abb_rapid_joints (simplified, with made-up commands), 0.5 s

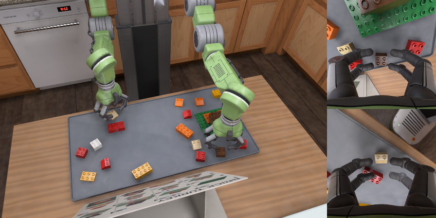R joints 1 -40 66 82 126 140 -1, 382 -203 39, 0 0 -100, -59 80 0, 34, tips 18 -25 130, 18 25 131, -18 25 131, -18 -25 130. L joints -3 21 38 39 138 121 37, 612 169 35, 0 0 -100, 25 97 0, 34, tips 18 25 130, 18 -25 131, -18 -25 131, -18 25 131. Torso joints 765. Base. Camera 1042 -136 806, -63 13 -76, 20 98 0
T_ROB_R: MoveAbsJ [0.9,-39.8,66.2,82.3,126.2,139.5,-1.0], v10, fine, tool0;
T_ROB_R: g_MoveTo 33.9;
T_ROB_R: Set_thumb [18.4,-25.0,130.5];
T_ROB_R: Set_index [18.4,24.8,130.8];
T_ROB_R: Set_middle [-18.4,24.7,130.7];
T_ROB_R: Set_ring [-18.4,-24.7,130.5];
T_ROB_L: MoveAbsJ [-3.1,21.3,38.2,38.6,138.2,121.4,37.0], v10, fine, tool0;
T_ROB_L: g_MoveTo 33.8;
T_ROB_L: Set_thumb [18.5,25.0,130.4];
T_ROB_L: Set_index [18.4,-24.8,130.8];
T_ROB_L: Set_middle [-18.4,-25.2,130.7];
T_ROB_L: Set_ring [-18.4,24.5,131.0];
Set_torso [765.1];
Set_base [0.0,0.0,0.0];

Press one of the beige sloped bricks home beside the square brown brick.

T_ROB_R: g_MoveTo 33.7;
T_ROB_R: Set_thumb [18.4,-24.7,130.1];
T_ROB_R: Set_index [18.4,25.1,130.9];
T_ROB_R: Set_middle [-18.4,25.2,131.0];
T_ROB_R: Set_ring [-18.4,-24.8,130.8];
T_ROB_L: MoveAbsJ [-3.1,22.2,35.3,38.5,140.0,118.2,38.8], v40, fine, tool0;
T_ROB_L: Set_thumb [18.4,25.2,130.4];
T_ROB_L: Set_index [18.4,-24.5,130.8];
T_ROB_L: Set_middle [-18.4,-24.9,130.6];
T_ROB_L: Set_ring [-18.4,24.6,130.9];
Set_base [0.2,0.2,0.0];
